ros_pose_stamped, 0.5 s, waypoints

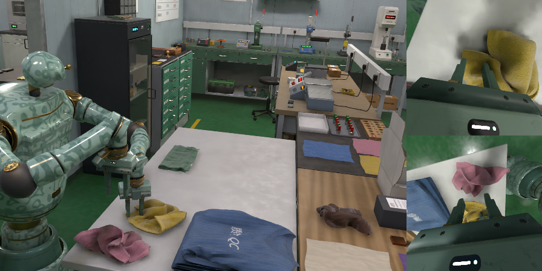R 512 -219 1012, 0 1 -100, -100 -2 0, 45. L 490 -26 823, -1 0 -100, 86 50 -1, 36. Base. Camera 974 -1239 1599, -18 92 -34, 98 21 5
right_pose: {position: {x: 0.5116, y: -0.2191, z: 1.0120}, orientation: {x: -0.713, y: 0.701, z: 0.003, w: 0.004}}
right_gripper: {position: 0.0447}
left_pose: {position: {x: 0.4898, y: -0.0259, z: 0.8232}, orientation: {x: -0.498, y: -0.867, z: 0.004, w: 0.003}}
left_gripper: {position: 0.0358}
base: {forward: 0.0000, left: 0.0000, turn_left: 0.000}

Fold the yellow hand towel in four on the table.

right_pose: {position: {x: 0.5113, y: -0.2189, z: 1.0118}, orientation: {x: -0.713, y: 0.701, z: 0.001, w: 0.003}}
left_pose: {position: {x: 0.4898, y: -0.0259, z: 0.8132}, orientation: {x: -0.498, y: -0.867, z: 0.004, w: 0.003}}
left_gripper: {position: 0.0328}
base: {forward: -0.0001, left: 0.0007, turn_left: 0.000}
